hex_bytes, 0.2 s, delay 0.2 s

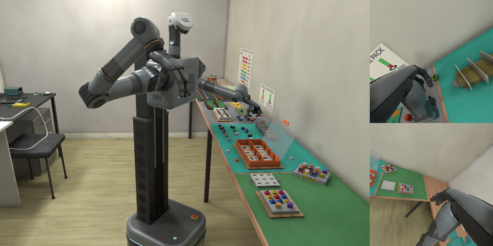R -39 210 918, 0 100 0, 85 0 -53, 96, tips 17 -13 122, 29 106 123, 6 107 125, -18 107 121. L 496 597 1823, 2 100 1, -96 2 -28, 14, tips 17 -25 108, 26 -67 109, 6 -44 75, -13 -40 67. Base. Camera 644, 1 34 94, 100 -2 0

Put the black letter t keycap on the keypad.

80080080080080080000080080080080080080080080080080080080077B7AA8698027F179FD94800800800800800800800800800800800800800800800
